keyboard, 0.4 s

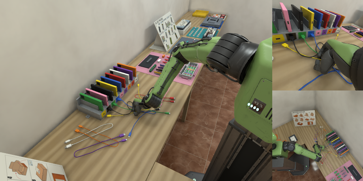R -34 782 750, -36 93 -8, -23 -1 97, 4, tips 17 33 106, 18 61 107, 6 43 75, -10 40 67. Base. Camera 789, -2 63 78, 100 2 0

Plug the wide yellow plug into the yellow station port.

> a2 f11 s1 l1
